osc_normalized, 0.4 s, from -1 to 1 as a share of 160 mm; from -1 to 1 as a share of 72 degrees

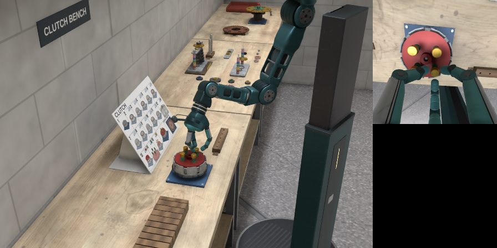R 243 424 974, 0 0 -100, 2 -100 0, 28, tips 0 -22 152, 19 11 152, -20 11 153. Base. Camera -763 1592 1905, 59 -65 -47, -75 -67 -2

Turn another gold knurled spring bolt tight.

[0.002, 0.001, 0.070, 0.001, 0.003, 0.556, 0.59, 0.000, 0.000, 0.000, 0.000, 0.000, 0.000, 0.000, 0.000, 0.000, 0.000, 0.000, 0.000]
